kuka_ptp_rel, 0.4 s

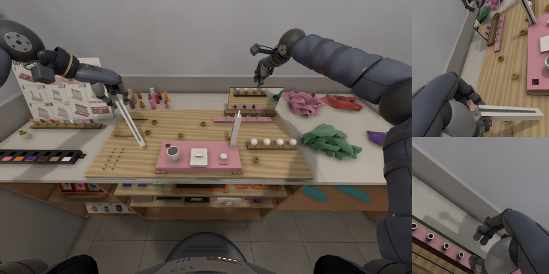R joints 103 35 -98 64 77 -58 36, 747 -245 1002, 9 1 -100, 100 -1 9, 24, tips 15 28 124, 23 67 125, 6 67 125, -10 41 66, -22 39 60. L joints 104 70 -83 102 108 -69 -22, 524 289 1039, 11 2 -99, -59 81 -5, 8, tips 15 -29 124, 16 -60 126, 7 -45 62, -10 -43 56, -22 -42 51. Torso joints 596. Base. Head 0 48. Camera 129 0 1306, 67 0 -74, 0 -100 0

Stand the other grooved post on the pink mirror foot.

R: PTP_REL {A1 -0.01, A2 0.00, A3 -0.01, A4 0.04, A5 -0.02, A6 0.01, A7 0.05}
L: PTP_REL {A1 4.88, A2 2.09, A3 -1.23, A4 22.99, A5 -26.89, A6 -1.18, A7 51.69}
L: GRIP(0.0)
